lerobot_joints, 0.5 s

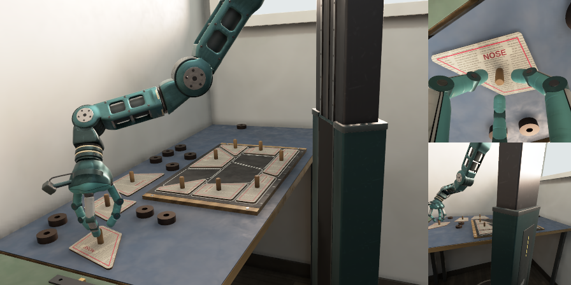R joints -8 29 50 41 -78 88, 521 135 871, 0 0 -100, 3 -100 0, 39, tips 0 -27 152, 24 14 153, -24 14 152. Torso joints 831. Base. Camera 287 990 1287, -6 -96 -27, -100 8 -6
{"j1.pos": -8.1, "j2.pos": 29.4, "j3.pos": 49.6, "j4.pos": 41.1, "j5.pos": -77.7, "j6.pos": 87.5, "grip.pos": 26, "thumb_x.pos": 0.0, "thumb_y.pos": -27.3, "thumb_z.pos": 152.4, "index_x.pos": 23.8, "index_y.pos": 13.7, "index_z.pos": 152.7, "middle_x.pos": -24.2, "middle_y.pos": 14.0, "middle_z.pos": 152.1, "t1.pos": 831.5, "forward.pos": 0.0, "left.pos": 0.0, "turn_left.pos": 0.0}

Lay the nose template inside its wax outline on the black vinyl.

{"j1.pos": -8.1, "j2.pos": 31.8, "j3.pos": 40.1, "j4.pos": 42.4, "j5.pos": -72.3, "j6.pos": 82.5, "grip.pos": 0, "thumb_x.pos": 0.0, "thumb_y.pos": -5.0, "thumb_z.pos": 147.0, "index_x.pos": -0.5, "index_y.pos": -0.1, "index_z.pos": 144.0, "middle_x.pos": -1.7, "middle_y.pos": 0.8, "middle_z.pos": 144.4, "t1.pos": 831.5, "forward.pos": 0.0, "left.pos": 0.0, "turn_left.pos": 0.0}
